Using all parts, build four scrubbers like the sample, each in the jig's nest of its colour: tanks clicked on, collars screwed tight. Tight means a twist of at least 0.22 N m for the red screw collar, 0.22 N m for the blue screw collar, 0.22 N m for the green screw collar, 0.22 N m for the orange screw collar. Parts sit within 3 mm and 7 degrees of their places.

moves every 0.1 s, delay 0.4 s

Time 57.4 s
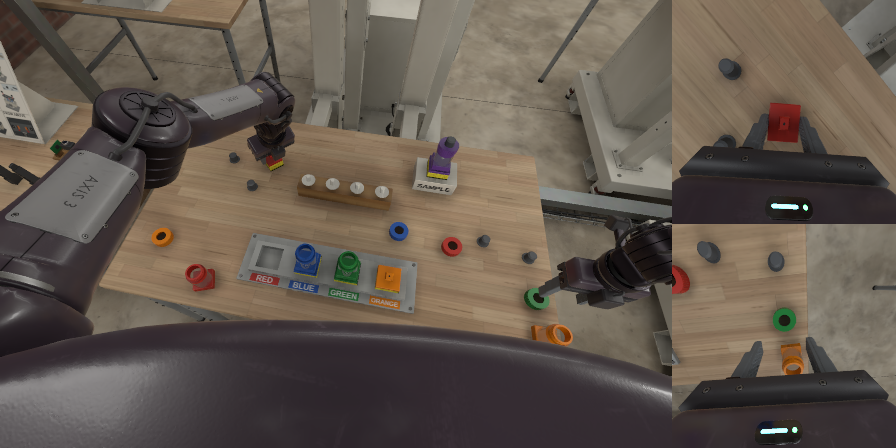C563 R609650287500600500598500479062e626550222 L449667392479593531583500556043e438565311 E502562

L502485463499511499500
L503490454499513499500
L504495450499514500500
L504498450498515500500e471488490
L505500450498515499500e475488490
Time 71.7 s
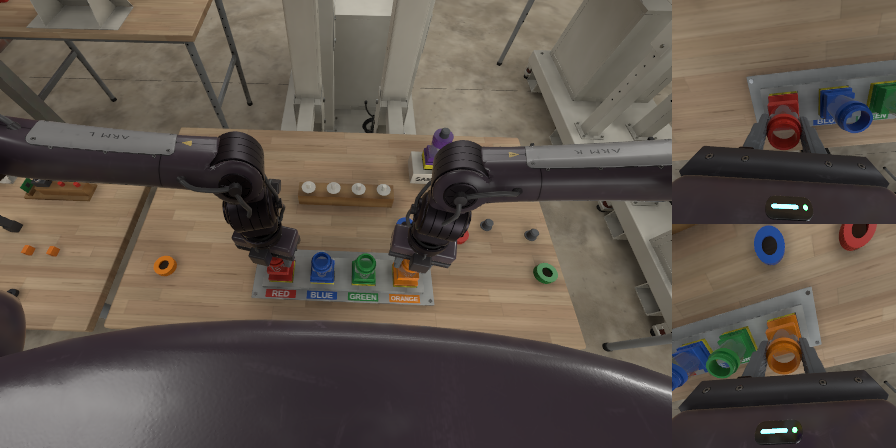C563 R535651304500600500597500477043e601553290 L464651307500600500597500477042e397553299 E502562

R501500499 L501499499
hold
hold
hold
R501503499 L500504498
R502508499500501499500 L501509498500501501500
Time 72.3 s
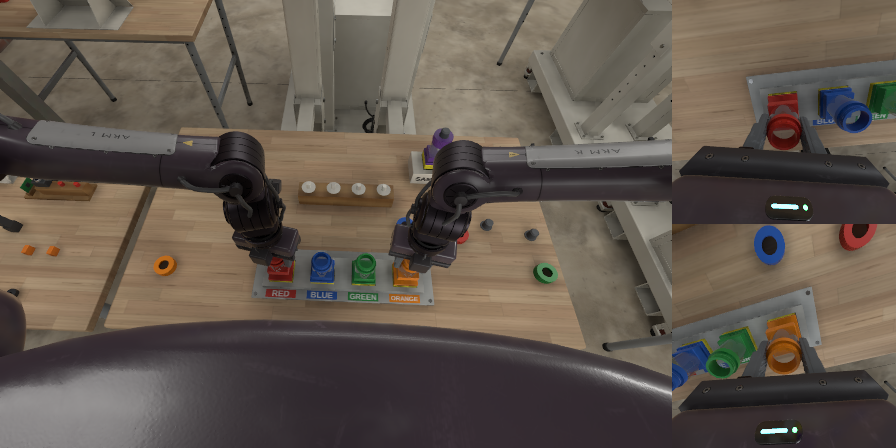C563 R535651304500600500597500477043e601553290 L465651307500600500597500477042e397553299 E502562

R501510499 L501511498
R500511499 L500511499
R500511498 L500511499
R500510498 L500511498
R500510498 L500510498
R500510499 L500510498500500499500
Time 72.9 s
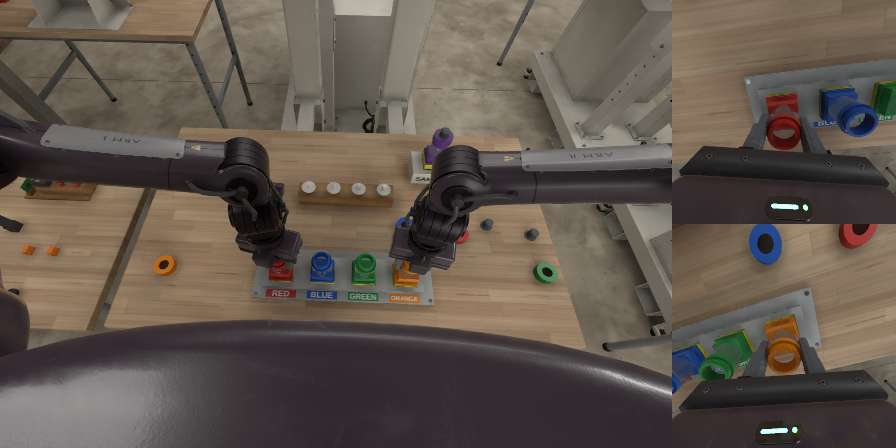C563 R536655304500600500597500476043e600555290 L465655307499600500597501476042e399556300 E502562

R500505499 L500504498
R500499499 L500498498
R500495498 L500494498
R500491498 L500490498
R500492498501500500500 L500491497
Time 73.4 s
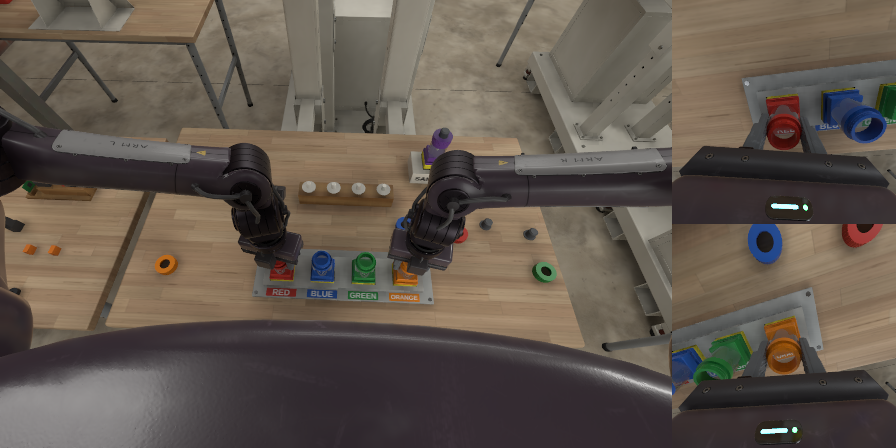C562 R536657305500600500597500476043e600556292 L465657308500600501597501476043e399557301 E502562

R500496498
hold
R500499499
hold
hold
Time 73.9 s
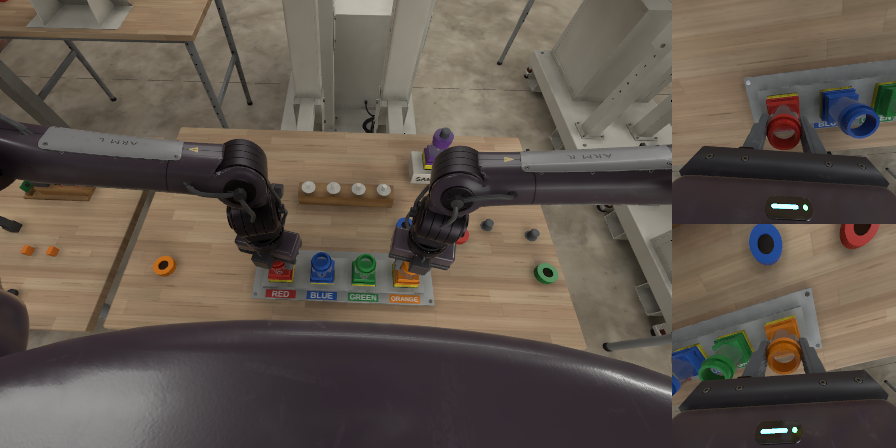C563 R536654304500600500597500476043e601554290 L465654306500600501597500476042e397555299 E502562

R500502498 L500503499
R500506498 L500506499
R500506499 L500506499
R500504499500500500519 L500504499500500500519
R500502499
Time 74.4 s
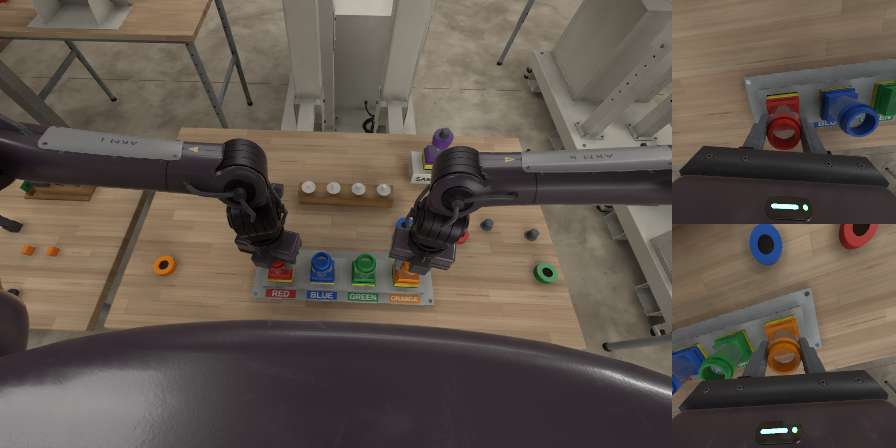C563 R536654304500600500597500476043e601554290 L465654306500600501597500476042e398556299 E502562

R500501499 L500500498
hold
L500500499
hold
R500498499 L500498499
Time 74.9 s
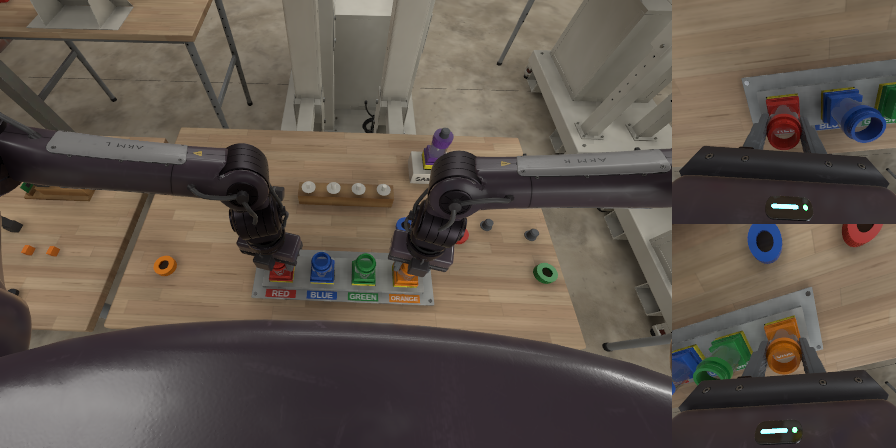C563 R536657304500600500597500476054e601556290 L465656307500600501597500476045e398557299 E502562

R500491499 L500491499e502492502
R500483499 L500483500
R499475502 L501477503500499500500
R499471506500499500500 L502474508
R497477516500498500500e495485505 L505480519500498500500
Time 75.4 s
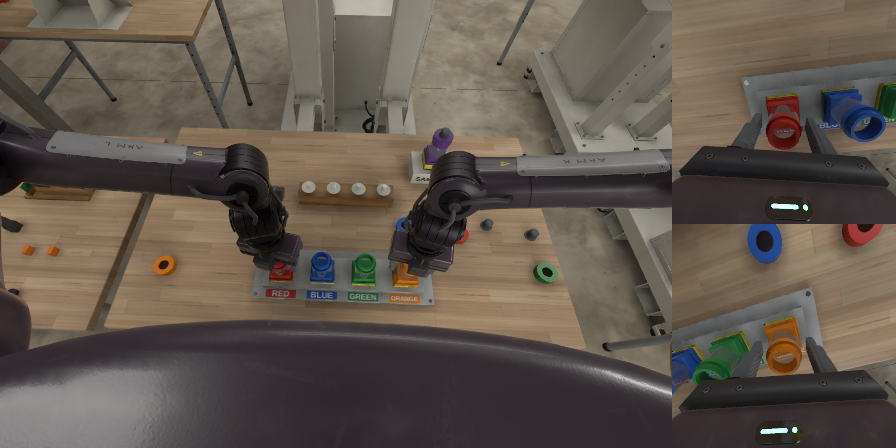C563 R536655304500600500597500476062e601555290 L465655306500600501597500476061e398555299 E502562

R495487528500497500466 L508489530500497500466e514490509
R494496539500496500500 L511497540499496500500e521492513
R493502545499495500500 L512502546500495500500e524496514
R492505548500495500500 L512504546500495500500e526501514
R492504548501495500500 L512503546500495500500
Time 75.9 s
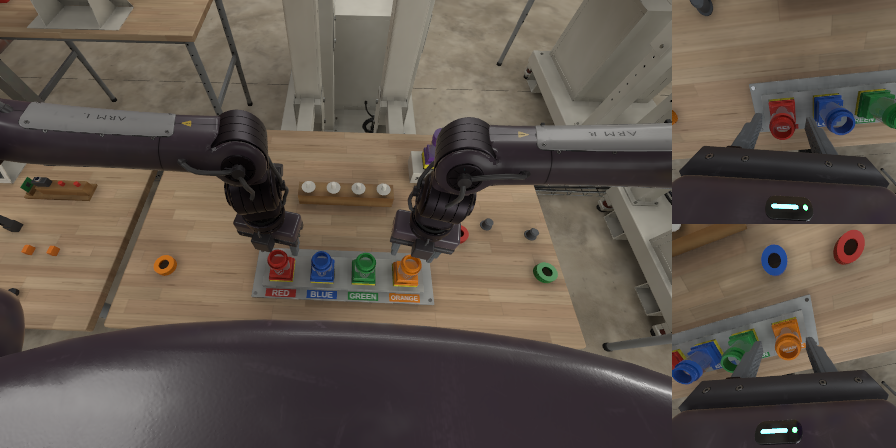C563 R535644312500600501598500479062e600548292 L467644315500600501598500479061e400549302 E502562

R492504546501495500500 L512503544501495500500
R492504545501495500500 L511503543501495500500
R493504541501495500500 L510503539501496500500
R494504536501496500500 L509502535501496500500
R495503529501497500500 L508501528501497500500
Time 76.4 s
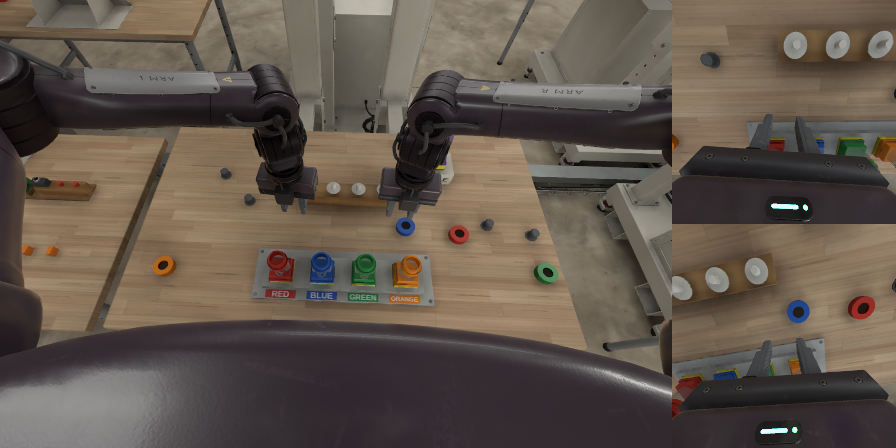C563 R530646337500600500599500488028e587548299 L474646340500600499599500488027e414548308 E502562

R496502522500498500500 L506501521501498500500
R497500514 L503501513
R498500508501499500500 L501500507500499500500
hold
R500499499 L500499499
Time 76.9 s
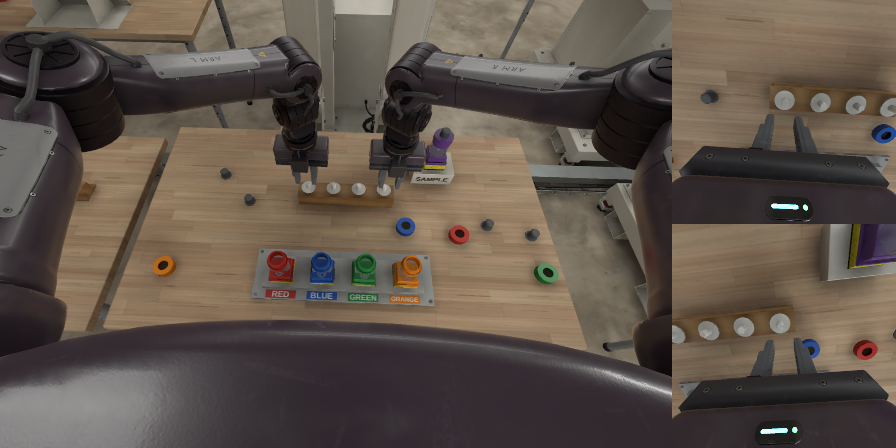C563 R527648356500600500600500495028e573550305 L478648358500600500600500495027e428550311 E502562

hold
hold
hold
hold
hold
hold
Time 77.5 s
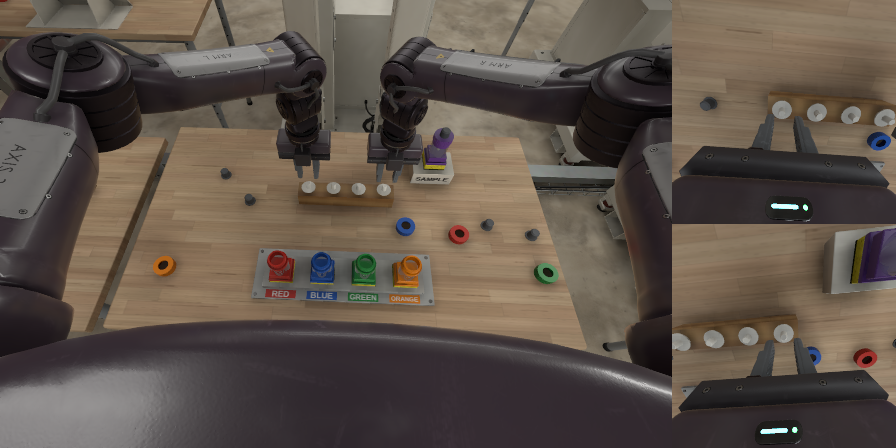C563 R527648359500600500600500496028e571550305 L479648361500600500600500496027e431551311 E502562

L499499497
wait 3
R500507498 L499507498
R500514498 L497514497
R500520498 L497519496
R500520498 L498520497
R500516498 L499516498
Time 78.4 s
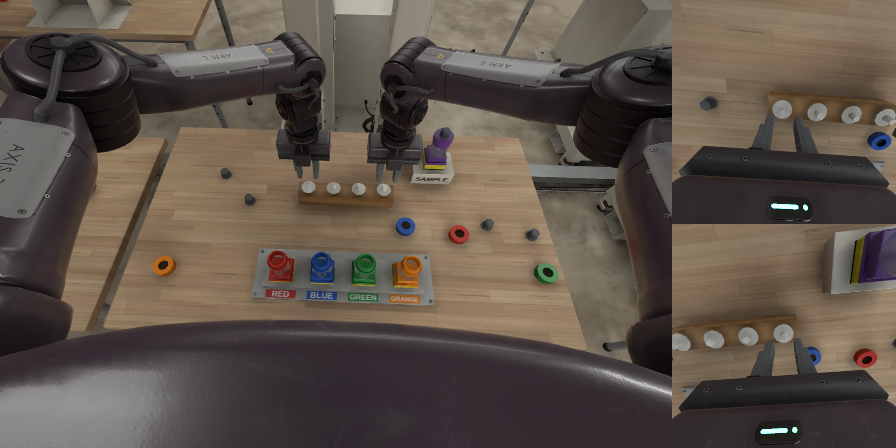C563 R527648359500600500600500496028e570551306 L479648361500600500600500496027e431552311 E502562

R500509498 L499509499
R500503498 L499503498
hold
hold
R500499498500500500472 L500499499501500500472
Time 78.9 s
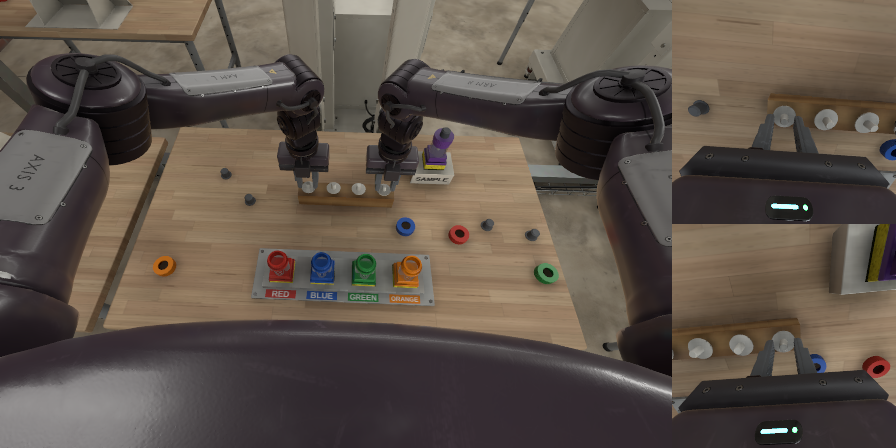C563 R527658359500600500600500496028e568556305 L478658360500600499600500495027e432557311 E502562

hold
hold
L499499498
hold
hold
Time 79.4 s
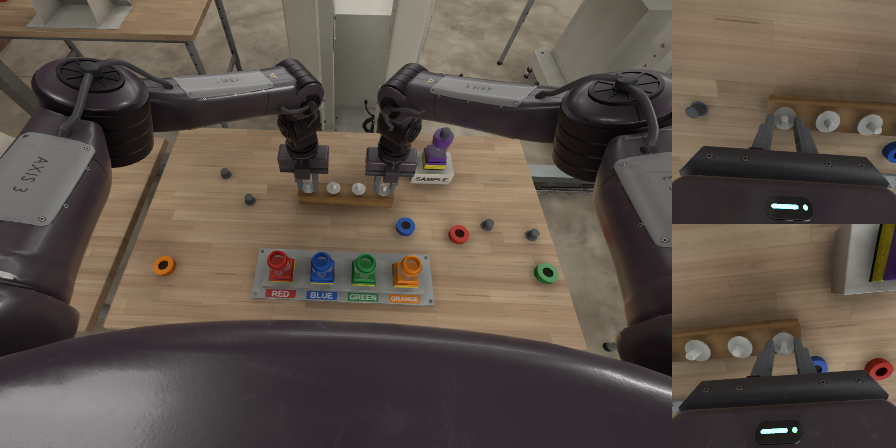C563 R527659359500600500600500496028e568556306 L478659360500600500600500495027e431557311 E502562

hold
hold
R500490499 L500490498
R500479499 L500479498
R500468498e503481500 L500467498
